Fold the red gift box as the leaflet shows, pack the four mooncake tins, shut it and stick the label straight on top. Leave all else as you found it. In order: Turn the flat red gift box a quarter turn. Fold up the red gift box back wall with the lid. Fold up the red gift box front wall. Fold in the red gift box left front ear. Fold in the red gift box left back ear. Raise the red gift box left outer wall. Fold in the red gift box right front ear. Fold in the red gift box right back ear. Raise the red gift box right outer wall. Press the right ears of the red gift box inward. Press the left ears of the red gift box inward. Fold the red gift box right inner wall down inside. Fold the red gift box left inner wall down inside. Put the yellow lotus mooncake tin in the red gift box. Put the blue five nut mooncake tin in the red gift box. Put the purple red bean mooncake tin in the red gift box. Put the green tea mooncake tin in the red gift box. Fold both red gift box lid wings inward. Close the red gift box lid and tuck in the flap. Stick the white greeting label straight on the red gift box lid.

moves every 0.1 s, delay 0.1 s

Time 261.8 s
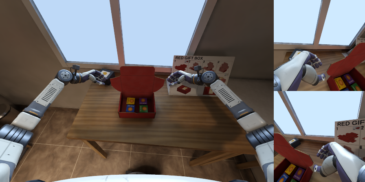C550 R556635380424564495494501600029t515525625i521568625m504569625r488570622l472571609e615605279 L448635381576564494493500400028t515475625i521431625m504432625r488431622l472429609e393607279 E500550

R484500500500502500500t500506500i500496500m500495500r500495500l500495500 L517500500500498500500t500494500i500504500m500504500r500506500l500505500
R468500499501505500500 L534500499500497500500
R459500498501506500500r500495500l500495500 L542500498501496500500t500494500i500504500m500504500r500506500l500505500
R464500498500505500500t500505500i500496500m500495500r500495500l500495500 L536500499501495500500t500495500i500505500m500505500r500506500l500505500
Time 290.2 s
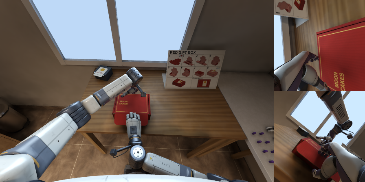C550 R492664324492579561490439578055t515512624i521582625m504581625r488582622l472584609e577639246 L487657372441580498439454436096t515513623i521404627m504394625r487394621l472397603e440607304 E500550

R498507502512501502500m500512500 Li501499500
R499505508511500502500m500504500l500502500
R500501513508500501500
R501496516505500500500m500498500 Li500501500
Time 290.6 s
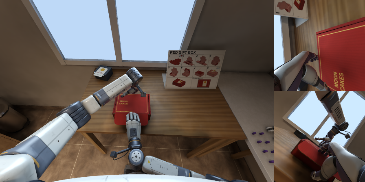C550 R491665326491570571492428569072t515504624i521590625m504592625r488590622l472592608e576639247 L487657372441580498439454436096t515513623i521402626m504394625r487394621l472397603e440607304 E500550

R502490514
R501480510500500500500
R501472506498500500500m499506501l500501500e504498505 Li501505501
R501467504496500500500m499509501e503498506 Li502506502
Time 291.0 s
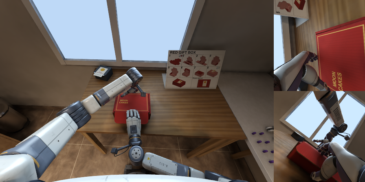C550 R492662330491567573492426567068t515503624i521590625m505584624r488590622l472592608e576639249 L487657372441580499439454436096t515513623i519399625m504394625r487394621l472397603e440607304 E500550

R501465504493500499500m499509501e501499507 Li502507502
R501464506491500499500m499508501e497499508 Li502507502
R500464509489500499500m500503500e493499512 Li502505501
R500465511489500499500m500498500e489499517
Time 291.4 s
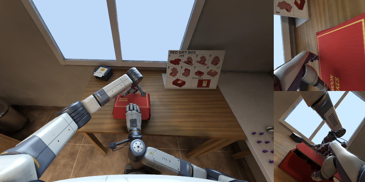C550 R492649331492573568492432572073t515503624i521590625m503593625r488590622l472591608e576638251 L487657372441580498439454436096t515513623i521404627m504394625r487394621l472397603e440607304 E500550

R500468512488500498500m501496500
R500470514488500498500
R500475513489500498500
R499485507
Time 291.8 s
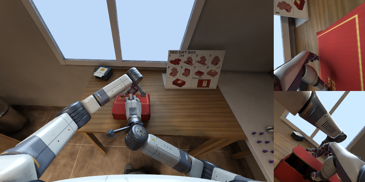C550 R492637335493583556490444582072t515503624i521590625m504591626r488590622l472591608e572638258 L487657372441580498439454436096t515513623i521405627m504394625r487394621l472397603e440607304 E500550

R500495502498500500500
hold
Rt500502500 Lt501499500i499500500
hold
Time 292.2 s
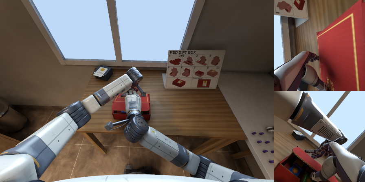C550 R492633337494586551490448585072t515503624i521590625m504590626r488590622l472591608e569637261 L487657372440580498439453436096t514513623i522405627m504394625r487394621l472397603e440607304 E500550

hold
Lt502499501i500493499
Li500491498
Rt500501501 Li500491498
Lt503498500
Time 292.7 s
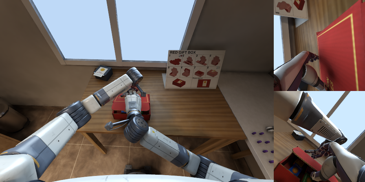C550 R492633337494586551490448585071t515504624i521590625m504590626r488590622l472591608e569637261 L487657372440580498439453436096t514513623i521398625m504394625r487394621l472397603e440607305 E500550

R499500496499499500500t500501500i500494500m500495500r500495500l500495501
R499501481495498499500t500499500l500495501 Lt503498500
R499503467491498499500t500498500m500495500l500496500e499503487
R498505460489499498500i500496500m500495500r500496500l500500499e495504485 Lt504498501
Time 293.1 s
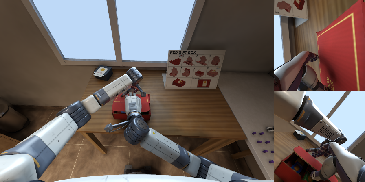C550 R492634332493588548488452587067t515503625i521585625m504586626r488586622l473584611e569637260 L487657372440580498439453436096t515512622i521395624m504394625r487394621l472397603e440607304 E500550

R499507464489500498500t500507500m500499499l499501498 Lt503499501
R499516475490500498500t500500499m500499500r500499500l499503498
R499524487493500499500t500509500m500499500r500499500
R500530495497500500500i499495500m500496500l500501499
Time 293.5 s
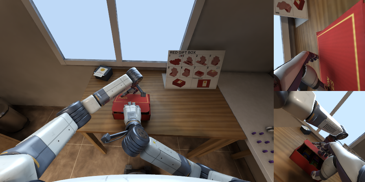C550 R491640320495593535487465593063t515505624i521582625m504584625r488583622l472585609e568639253 L487657372440580498439453436096t516511623i521395624m504394625r487394621l472397603e440607304 E500550

R500531500501500501500 Lt501500500
R501530505505499501500t500506500e515499494 Lt498501500
R500526507506499501500t500501499i500503500m500502500e514499497
R500517505e509499499
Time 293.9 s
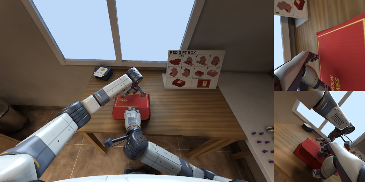C550 R491650321494592539487460591051t515513625i520578625m504580625r488583622l473584609e573639250 L487657372441580498439453436096t516512623i521395624m504394625r487394621l472397603e440607305 E500550

Rt500499500m499503501
R500501501
Rm499502501
hold
Rm500501500
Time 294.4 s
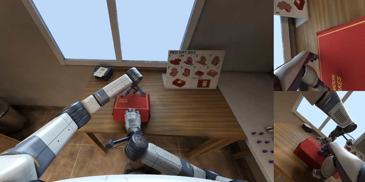C550 R491652321494591540487459590055t515512624i521581625m503583626r488583622l473584609e573639250 L487657372441580498439453436096t515512623i521395624m504394625r487394621l472397603e440607304 E500550

hold
hold
hold
Rm501500500
hold
Rm501499500
hold
hold
Rm500499500
hold
hold
Rm499499500
hold
hold
Rm500499499
hold
hold
hold
Rm500501501
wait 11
Rm501500500
hold
hold
hold
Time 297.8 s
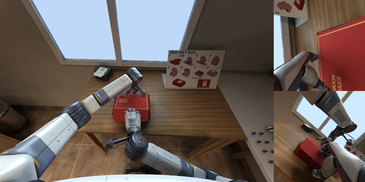C550 R491652321494591540487459590055t515512625i521581625m504582625r488583622l473584609e573639250 L487657372441580498439453436096t515512623i521395624m504394625r487394621l472397603e440607304 E500550

hold
hold
Rm499500500
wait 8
R500506489498501499500 L500500499
R499512481497501499500 L500500497
R499518483 L500500496
R499520496 L500500495
R500521508501500500500
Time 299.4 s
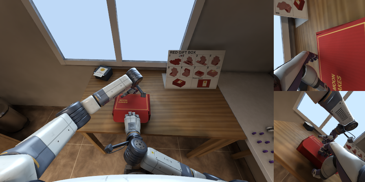C550 R491657316495592538487462592055t515512625i521581625m504582625r488583622l473584609e574640246 L487657371441580499439454436096t515512623i521394624m504394625r487394621l472397603e439608304 E500550

R501520514503500501500m501500500
R501518517506500501500 Li501501500
R501516517507500501500e505498507
R501510512 Li502500500
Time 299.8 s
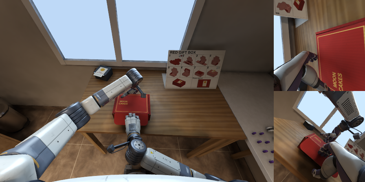C550 R491664321494590542488457589054t515512625i521581625m505580625r488583622l473584609e575639247 L487657371441580498439454436096t515512623i520395624m504394625r487394621l472397603e439608304 E500550

Rm500504501
hold
Ri500501500m499506502 Li502502501
Rm499507502 Li502503501
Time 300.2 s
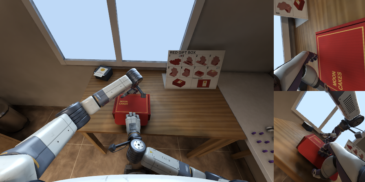C550 R491665323494589546488454588053t515512625i521581625m505578624r488582622l473584609e575639248 L487657371441580499439454436096t515512623i520392623m504394625r487394621l472397603e439608304 E500550

Ri501502500r499501500
Rm499508502 Li502503501
Ri500501500m499509502 L500501500i502503501
hold
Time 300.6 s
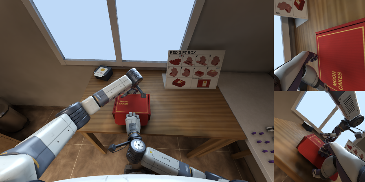C550 R491665323494589546488454588054t515512625i521582625m504579624r487582621l473584609e575639248 L487657371441580499439454436096t515512623i521394624m504394625r487394621l472397603e439608304 E500550

Rm499510502 Li502504501
R501502502500500500500t500497500i500503500m499514502r500504500l500503500 Li502505501
R498501500505500501500t500492500i500508500m499521501r500510500l500508499 L498501501499501501500i502507502
R494500496512501502500m499523501 L496500502498501501500i502509503
R491502496517501503500m500521500r500505500 L495500503497501502500i501510503
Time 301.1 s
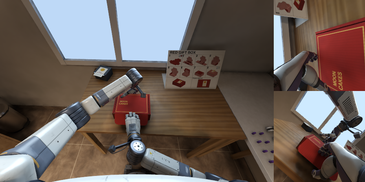C550 R491665323493587549488450586065t515507625i521587625m503587625r487589622l472590609e575639247 L487657371440580499439453436096t515512623i521396624m504394625r487394621l472397603e439608304 E500550

R488506500518501503500 L493500503497500502500i501511503
R488506506515500502500m501496500r500499500 L495500502498500502500i500507502
R490504511512499501500m501489500 Li500505501
R493500515509499501500m500488500 Li500502500
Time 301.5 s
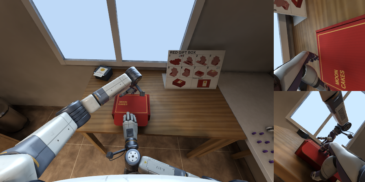C550 R487666324491574567491432573076t515504625i521590625m504600625r487591622l473592608e572640244 L485656372439579496440450437096t515512623i522404627m504394625r487394621l472397603e440607305 E500550

R494499517507500501500 Li500501500
R494491513m500496500 L499500500i500499500
R494482509499500500500
R494472505494500500500e497500505 Li500499500
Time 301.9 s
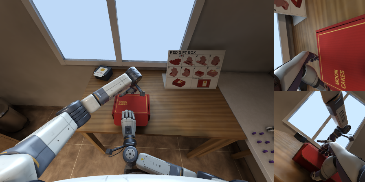C550 R484664329490568573491427567072t515504624i521590625m504590625r487591622l473592608e569640248 L485656372438579496440450438096t515512623i521404627m504394625r487394621l472397603e440607305 E500550

R496468503491500499500e496500505
R498465504489500498500e493500507 Li499499499
R499464506487500498500e490499509 Li499499499
R499464510486500498500 Li499498499
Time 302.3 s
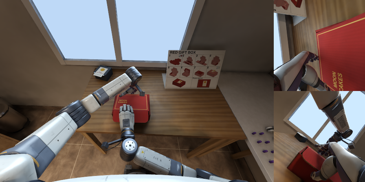C550 R483652331492576564490435576071t515504624i521590625m504590625r487591622l473592608e568640250 L485656372438579496440450438096t515512623i521403626m504394625r487394621l472397603e439607305 E500550

R499466512485500498500 Li500494499
R500469513485500498500 Li501492499
R500470514486500498500
R500480510490500499500
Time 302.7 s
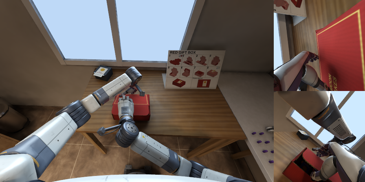C550 R483640335493588548489452587071t515504624i521590625m504590625r487591622l473592608e561639256 L485656372438579496440450438096t515512623i521396625m504394625r487394621l472397603e440607305 E500550

R500490505
hold
hold
hold
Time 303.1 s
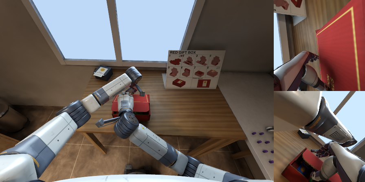C550 R483636336494591542488458590071t515504624i521590625m504590625r487591622l473592608e557638260 L485656372438579496440450438096t515512623i521396625m504394625r487394621l472397603e440607305 E500550

R501497479496500499500e499502494
R502493459492500499500e497504485
R505492444489500499500e495505477
R509495445489500498500e496505474
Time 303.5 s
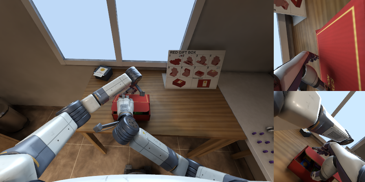C550 R484635326495593536488463592071t515504624i521590625m504590625r487591622l473592608e557639258 L485657371438579496440450438096t515512623i521396625m504394625r487394621l472397603e440607304 E500550

R511505453489500498500e501505474
R511515464490501499500e507504476
R510526479493501499500
R507530491495501499500
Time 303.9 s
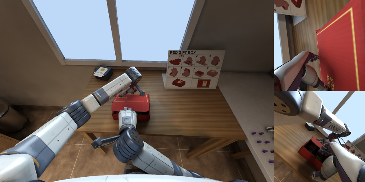C550 R488639309496597523489477597071t515504624i521590625m504590625r487591622l473592608e559641246 L485656372438579496440450438096t515512623i521396625m504394625r487394621l472397603e440607305 E500550

R505523497
hold
R500502500
hold
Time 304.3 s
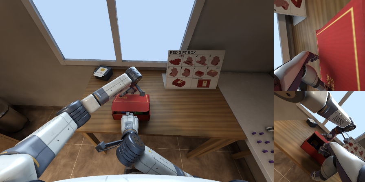C550 R489645308497598521489479597071t515504624i521590625m504590625r487591622l473592608e561641244 L485656372438579496440450438096t515512623i521396625m504394625r487394621l472397603e439607305 E500550

hold
hold
R500496505493501499500
R500493510488500499500
R499500510490500499500
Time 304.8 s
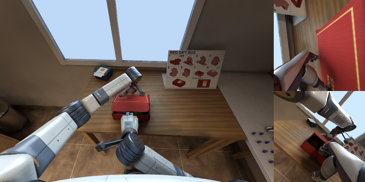C550 R489645308498598518489481598071t515504624i521590625m504590625r487591622l473592608e560641245 L485656372438579496440450438096t515512623i521396625m504394625r487394621l472397603e439607305 E500550

R499512506497500500500
R500522504505500500500m500501500
R501525506510500501500m500503500 Li500497499
R501525509514500501500
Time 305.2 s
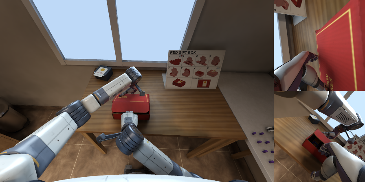C550 R489648311498599514489486598070t515504624i521590625m504587625r487591622l473592608e560641245 L485656372438579496440450438096t514512623i521396625m504394625r487394621l472397603e440606305 E500550

R501524513515500502500m500504500e524500495 Lt502501500
R500523515515500502500m500504500e522499498
R500520516514500502500m500505500 Lt503501500i502500500
R500513512510500501500 Lt505502499
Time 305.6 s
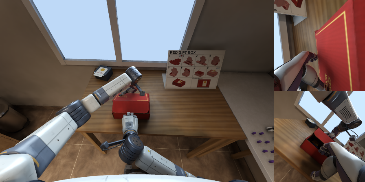C550 R489656315496595531489469594070t515504625i521590625m504588626r487591622l473592608e567641244 L485656372438579496440450437096t512511623i520393624m504394625r487394621l472397603e440606305 E500550

Rm500505499 Lt506502500
Rm500505499 Li503500500
R500501502m500506499 Lt507501500i503500500
Lt508501500
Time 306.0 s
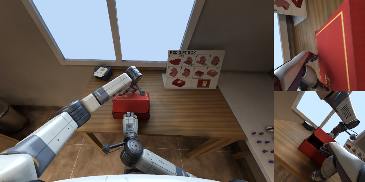C550 R489659318496592540490460591071t515504625i521590625m504589625r487591622l473592608e569641243 L485656372438579496440450437096t511512623i520394624m504394625r487394621l472397603e440606305 E500550

R500502506501499501500 L498503497t509501500i503501500
R499504512506499501500 L497503497499498500500t509501500
R499505518510499501500 L496503497500498500500t510501500
R499505521512499501500 L497504496501498499500t511500501
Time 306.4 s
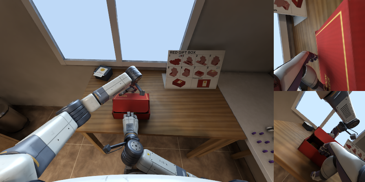C550 R489660319495590543490457590071t515504625i521590625m504590625r487591622l473592608e569640243 L485655372438578496440450437096t511513622i521395624m504394625r487394621l472397603e440606305 E500550

R500504522512500501500m500505500 L497505496501499498500t513499501
R500503521512500501500 L498506495501499497500t515498502i501497499
R500502518510500502500 L498506495502500497500t518496502i501495498
R499501516509499501500 L498507495503500497500t519495502
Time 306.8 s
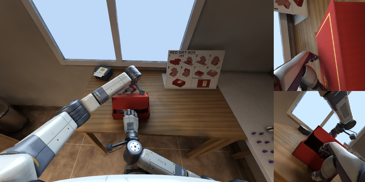C550 R489661327494582557491443582071t515504625i521590625m504589626r487591622l473592608e570640245 L484655372439579496441450436096t508516621i522398625m504394625r487394621l472397603e439606305 E500550

R499500512507499501500 L498506496t521492503i501495498
Lt522491504i501495498
Rm501508499 Lt519490505i501494498
Lt518487505
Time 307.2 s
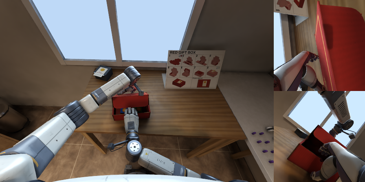C550 R489662331492576564492435576070t515504625i521590625m503588626r487591622l473592608e571640246 L484655372439579497440452436096t508518620i522396625m504394625r487394621l472397603e437607305 E500550

Lt518486506i500495498
R498497503499499499500m501509499 Lt520485505i500498499
R499497502496497499500 Lt521485506i499502501
R501496500494495498500m502509499 Lt522484506
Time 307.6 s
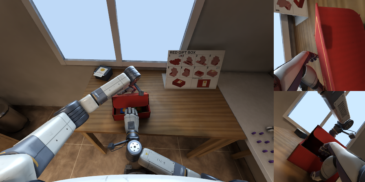C550 R489662331492576564492435576071t515504625i521590625m503589626r487591622l473592608e571640246 L484655372439579497440452436096t507517620i522392623m504394625r487394621l472397603e438607305 E500550

R502495500492494498500 Lt522483506i499502501
R502495500492494498500 Lt522482506
R501495500491493498500 Lt522481506i500501500
R501495499491493498500
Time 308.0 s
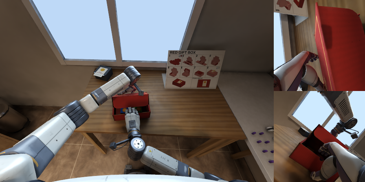C550 R490662330490582556487443581072t515504625i521590625m504590626r487591622l473592608e574639247 L484655372439579497440452436096t508515621i521394624m504394625r487394621l472397603e438607305 E500550

R500495499491495498500m501507498 Lt523480506
R500494500491497498500 Lt525480505i501497499
R499494500491498497500e499498513 Lt525479505
R499493500490499497500m501508499e497498514 Lt525479505
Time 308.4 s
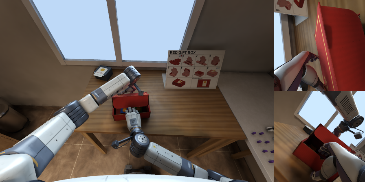C550 R491661328489588546481453586071t515504625i521590625m504590625r487591622l473592608e577639249 L484654372439579497440452436096t510515621i521397625m504394625r487394621l472397603e437607305 E500550

R499494500490499497500 Lt523480504i501497499
R500496499490500498500m500506500 Lt513488501
R501497500494500498500m499506500 Lt509492500i502498499
R500498501497500499500m499505501 Lt507494500
